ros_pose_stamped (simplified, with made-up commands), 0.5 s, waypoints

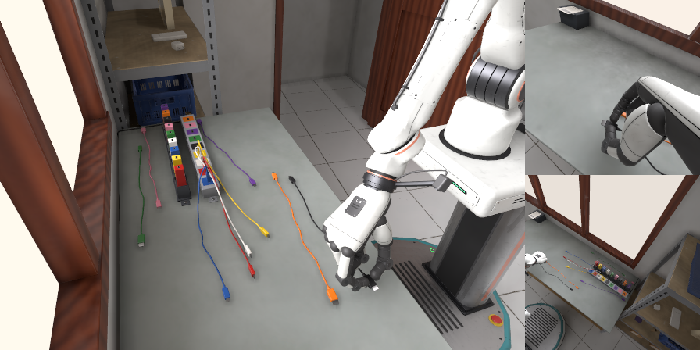R 498 235 46, -17 31 -94, 98 18 -12, 2, tips 25 49 156, 26 80 158, 9 64 89, -14 61 79, -32 60 72. Base. Camera 837 585 651, -25 -76 -61, -95 31 0
pose: {position: {x: 0.4979, y: 0.2350, z: 0.0458}, orientation: {x: -0.636, y: -0.751, z: -0.064, w: 0.166}}
gripper: {position: 0.0016}
thumb: {thumb_x: 0.0250, thumb_y: 0.0494, thumb_z: 0.1558}
index: {index_x: 0.0255, index_y: 0.0801, index_z: 0.1579}
middle: {middle_x: 0.0092, middle_y: 0.0645, middle_z: 0.0888}
ring: {ring_x: -0.0143, ring_y: 0.0607, ring_z: 0.0792}
little: {little_x: -0.0317, little_y: 0.0596, little_z: 0.0719}
base: {forward: 0.0000, left: 0.0000, turn_left: 0.000}

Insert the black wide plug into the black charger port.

pose: {position: {x: 0.5029, y: 0.1636, z: 0.0752}, orientation: {x: -0.402, y: -0.905, z: -0.040, w: 0.130}}
gripper: {position: 0.0000}
thumb: {thumb_x: 0.0261, thumb_y: 0.0647, thumb_z: 0.1475}
index: {index_x: 0.0288, index_y: 0.0646, index_z: 0.1489}
middle: {middle_x: 0.0092, middle_y: 0.0641, middle_z: 0.0892}
ring: {ring_x: -0.0149, ring_y: 0.0606, ring_z: 0.0794}
little: {little_x: -0.0309, little_y: 0.0595, little_z: 0.0723}
base: {forward: 0.0000, left: 0.0001, turn_left: 0.000}
